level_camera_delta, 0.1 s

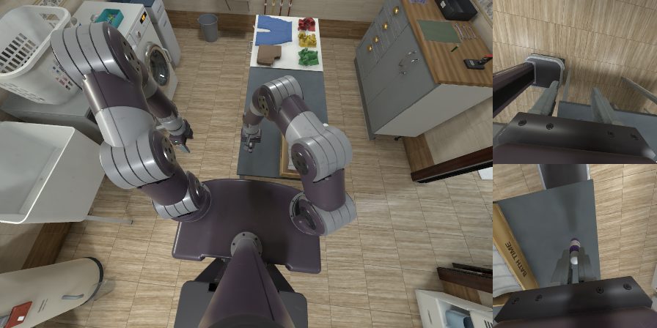R 24 777 409, 0 100 0, -100 0 10, 16. L -264 660 354, 0 100 0, 10 0 99, 60. Base. Camera 1712, 0 93 36, 100 0 0

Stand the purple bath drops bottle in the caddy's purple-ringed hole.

R501484500500500500497 B500500500
